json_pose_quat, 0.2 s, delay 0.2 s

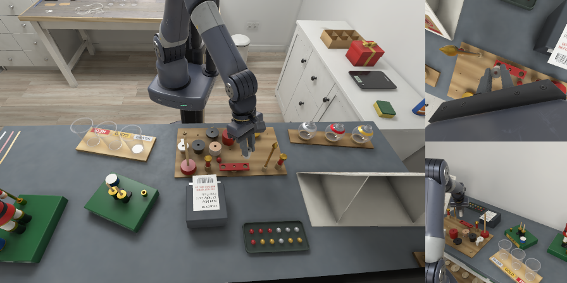R 432 411 120, 20 28 -94, 82 -58 0, 21. Base. Camera 839 378 667, -59 -13 -79, -25 97 3
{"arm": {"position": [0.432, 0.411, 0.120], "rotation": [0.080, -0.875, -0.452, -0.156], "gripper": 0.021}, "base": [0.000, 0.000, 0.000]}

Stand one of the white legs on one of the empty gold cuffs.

{"arm": {"position": [0.487, 0.332, 0.141], "rotation": [0.079, -0.875, -0.451, -0.156], "gripper": 0.000}}
